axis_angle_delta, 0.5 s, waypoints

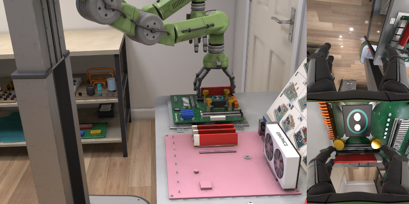R 492 125 55, 0 1 -100, -100 -8 0, 114, tips 18 -65 147, 18 65 147, -18 71 145, -18 -71 145. L 435 356 168, 0 0 -100, 13 -99 0, 126, tips 18 74 147, 18 -74 147, -18 -74 147, -18 74 147. Base. Camera 368 -1186 588, -8 91 -41, 100 7 -4

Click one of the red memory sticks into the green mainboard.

right position: 0.0 0.0 -0.1; rotation: -0.87 -0.41 0.27 0.2; gripper: 12.6; thumb: 0.0 -1.4 -0.4; index: 0.0 1.5 -0.4; middle: 0.0 -2.8 0.8; ring: 0.0 2.8 0.9
left position: 0.0 0.0 0.1; rotation: 0.37 -0.20 -0.91 0.2
base: 0.0 0.1 0.0
